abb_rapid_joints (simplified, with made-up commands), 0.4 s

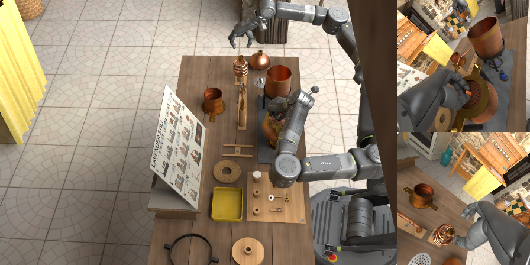R joints 120 54 -101 66 98 -61 1, 657 -401 232, 4 1 -100, 98 18 4, 48, tips 15 15 124, 23 78 125, 6 78 125, -10 40 66, -21 39 59. L joints 106 28 -80 124 68 -78 64, 417 -21 191, 2 -5 -100, -82 57 -5, 1, tips 15 -39 123, 24 -60 126, 6 -51 124, -10 -43 56, -22 -42 51. Torso joints 187. Base. Camera 315 1339 1636, 21 -63 -75, -96 -26 -5
T_ROB_R: MoveAbsJ [119.6,53.8,-101.2,66.0,97.8,-60.6,1.4], v10, fine, tool0;
T_ROB_R: g_MoveTo 48.2;
T_ROB_R: Set_thumb [15.3,15.2,123.9];
T_ROB_R: Set_index [23.4,78.4,125.3];
T_ROB_R: Set_middle [6.2,78.3,125.0];
T_ROB_R: Set_ring [-9.7,39.9,65.8];
T_ROB_R: Set_little [-21.2,38.7,59.2];
T_ROB_L: MoveAbsJ [105.7,28.3,-79.9,123.9,67.8,-77.6,64.3], v10, fine, tool0;
T_ROB_L: g_MoveTo 1.4;
T_ROB_L: Set_thumb [14.8,-38.8,123.4];
T_ROB_L: Set_index [24.3,-59.7,125.9];
T_ROB_L: Set_middle [5.8,-50.7,124.1];
T_ROB_L: Set_ring [-10.0,-43.1,55.7];
T_ROB_L: Set_little [-21.9,-41.9,51.0];
Set_torso [187.2];
Set_base [0.0,0.0,0.0];

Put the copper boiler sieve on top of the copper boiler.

T_ROB_R: Set_thumb [15.4,16.1,123.9];
T_ROB_R: Set_index [23.3,77.8,125.2];
T_ROB_R: Set_middle [6.1,78.0,125.0];
T_ROB_R: Set_ring [-9.7,40.3,66.0];
T_ROB_R: Set_little [-20.5,38.9,58.9];
T_ROB_L: MoveAbsJ [105.7,28.3,-80.0,123.8,67.8,-77.6,64.2], v10, fine, tool0;
T_ROB_L: g_MoveTo 7.4;
T_ROB_L: Set_thumb [14.5,-35.1,123.2];
T_ROB_L: Set_index [24.7,-63.1,125.7];
T_ROB_L: Set_middle [5.8,-54.4,123.8];
T_ROB_L: Set_ring [-10.4,-42.7,55.7];
T_ROB_L: Set_little [-21.5,-41.9,50.9];
